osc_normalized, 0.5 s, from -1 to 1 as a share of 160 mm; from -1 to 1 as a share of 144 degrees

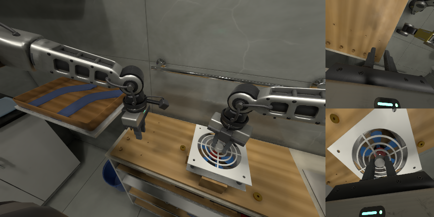R 434 -72 939, 0 0 -100, -32 -95 0, 27. L 370 208 970, 0 0 -100, -99 -12 0, 24. Base. Camera 120 30 1327, 73 27 -63, 35 -94 0

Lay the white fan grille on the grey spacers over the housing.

[0.002, -0.005, -0.059, 0.000, 0.000, 0.004, 0.70, 0.000, 0.000, 0.000, 0.000, 0.000, 0.000, 0.56, 0.000, 0.000, 0.000]
